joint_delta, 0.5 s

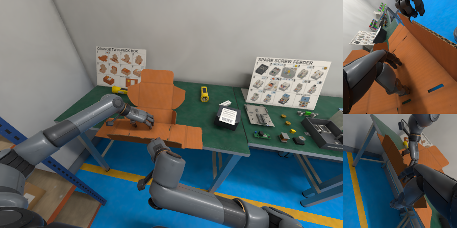R joints 26 17 -71 123 -8 -85 45, 391 117 849, 22 0 -98, 79 59 17, 69, tips 17 4 124, 27 90 125, 6 90 124, -16 90 121. L joints 27 62 -30 101 93 -60 -64, 577 245 820, 26 -1 -97, -10 99 -4, 70, tips 16 -3 124, 27 -89 125, 6 -89 124, -16 -90 121. Torso joints 594. Base. Head 9 43. Camera 127 12 1355, 73 12 -68, 16 -99 0

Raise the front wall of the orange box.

R462643577592662545366506t500496500i501502500m500503500r499505500 L499491492484499500487497t501497500i500501500m500500500r500500500 T499 B500500500 E501500
